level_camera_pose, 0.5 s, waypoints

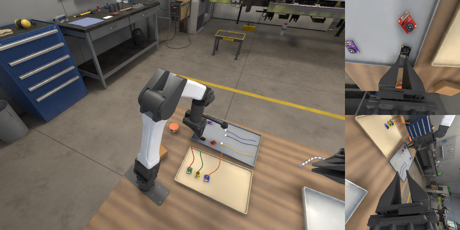R 457 478 250, -76 41 51, -19 -89 42, 19. L 138 627 503, -5 100 2, -56 -1 -83, 12. Camera 649, 0 70 72, 100 0 0
R614620312424541551481411542019 L535657376495600502444499417012

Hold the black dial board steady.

R613620313423541549479411541019 L541643367503600503408504461009
